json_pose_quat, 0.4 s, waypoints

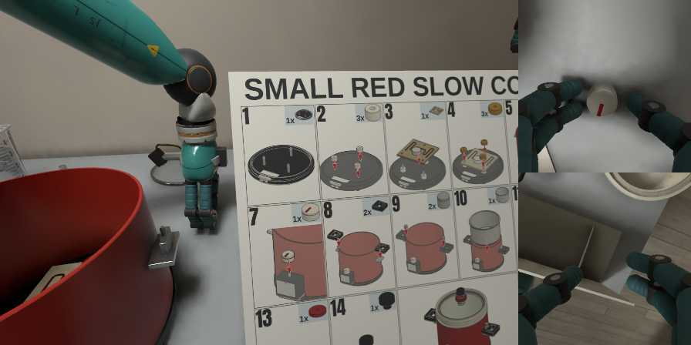R 439 -375 301, 0 0 -100, 39 -92 0, 40, tips 0 -29 145, 12 27 147, -12 28 146. L 512 41 18, -1 0 -100, 99 -17 -1, 40, tips 0 29 145, 12 -28 147, -12 -28 147. Base. Head -8 29. Camera 198 -12 273, 87 -12 -48, -14 -99 0
{"right": {"position": [0.439, -0.375, 0.301], "rotation": [0.001, 0.980, 0.201, -0.002], "gripper": 0.040, "thumb": [0.000, -0.029, 0.145], "index": [0.012, 0.027, 0.147], "middle": [-0.012, 0.028, 0.146]}, "left": {"position": [0.512, 0.041, 0.018], "rotation": [0.003, -0.764, -0.645, 0.002], "gripper": 0.040, "thumb": [0.000, 0.029, 0.145], "index": [0.012, -0.028, 0.147], "middle": [-0.012, -0.028, 0.147]}, "base": [0.000, 0.000, 0.000], "head": [-0.138, 0.505]}

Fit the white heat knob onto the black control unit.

{"right": {"position": [0.439, -0.374, 0.301], "index": [0.012, 0.028, 0.147]}, "left": {"position": [0.513, 0.042, 0.040], "rotation": [0.004, -0.790, -0.613, 0.002], "gripper": 0.039, "thumb": [0.000, 0.028, 0.145]}}
